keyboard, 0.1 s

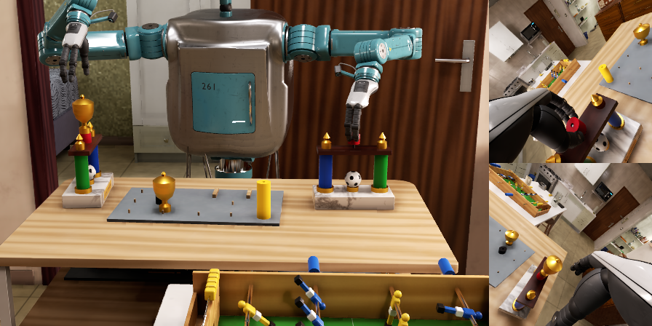R -451 300 1930, 0 100 0, -18 0 -98, 96, tips 15 -12 123, 21 106 124, 4 106 125. L 274 433 1766, -2 100 -1, 31 2 95, 21, tips 16 -29 124, 24 -65 125, 6 -65 125. Base. Camera 617, 0 27 96, 100 1 0

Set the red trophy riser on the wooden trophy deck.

L> f2 x15
